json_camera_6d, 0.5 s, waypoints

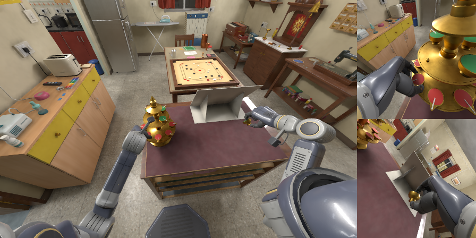R 351 14 588, 3 30 95, -51 -81 27, 12, tips 15 29 124, 15 66 125, 7 45 63, -10 43 56, -22 41 51. L -176 86 663, 30 32 90, 77 47 -42, 21, tips 15 -21 124, 15 -71 126, 7 -43 65, -9 -41 57, -21 -40 52. Base. Head -8 48. Camera 1509, 0 -67 -74
{"right": {"position": [0.351, 0.014, 0.588], "rotation": [-0.858, 0.499, -0.124, -0.513, -0.814, 0.272], "gripper": 0.012, "thumb": [0.015, 0.029, 0.124], "index": [0.015, 0.066, 0.125], "middle": [0.007, 0.045, 0.063], "ring": [-0.010, 0.043, 0.056], "little": [-0.022, 0.041, 0.051]}, "left": {"position": [-0.176, 0.086, 0.663], "rotation": [0.561, -0.821, 0.107, 0.773, 0.473, -0.423], "gripper": 0.021, "thumb": [0.015, -0.021, 0.124], "index": [0.015, -0.071, 0.126], "middle": [0.007, -0.043, 0.065], "ring": [-0.009, -0.041, 0.057], "little": [-0.021, -0.040, 0.052]}, "base": [0.000, 0.000, 0.000], "head": [-0.141, 0.836]}

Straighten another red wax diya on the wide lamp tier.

{"right": {"position": [0.351, 0.014, 0.588], "rotation": [-0.858, 0.499, -0.123, -0.513, -0.814, 0.272], "gripper": 0.000, "thumb": [0.017, 0.042, 0.121], "index": [0.017, 0.052, 0.121], "middle": [0.007, 0.045, 0.063], "ring": [-0.010, 0.044, 0.056], "little": [-0.021, 0.040, 0.051]}, "left": {"position": [-0.176, 0.086, 0.664], "rotation": [0.572, -0.814, 0.101, 0.762, 0.481, -0.434], "gripper": 0.028, "thumb": [0.015, -0.015, 0.124], "index": [0.014, -0.076, 0.125], "middle": [0.007, -0.043, 0.066], "ring": [-0.009, -0.040, 0.058], "little": [-0.021, -0.040, 0.053]}, "base": [0.000, 0.000, 0.000], "head": [-0.139, 0.836]}
